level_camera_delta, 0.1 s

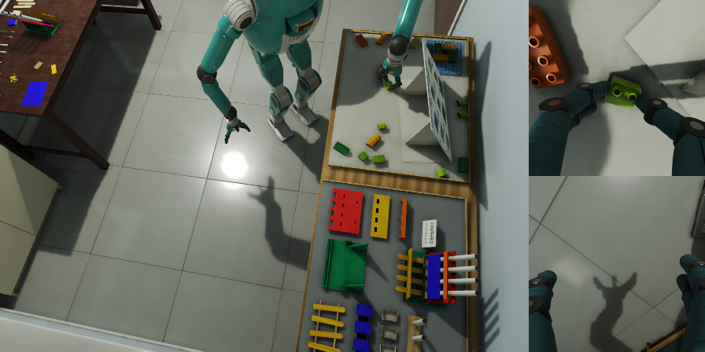R -359 1964 1143, -1 100 0, 84 1 54, 126, tips 0 -75 146, 12 74 147, -12 74 147. L 405 1496 1097, 1 100 0, 62 -1 -78, 32, tips 0 28 146, 12 -14 148, -12 -29 146. Base. Camera 2304, -9 91 41, 99 10 0

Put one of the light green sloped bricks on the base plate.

R500500500i500500500m500500500 L500498500500500500485t500484495i500518493m500500500 B500500500
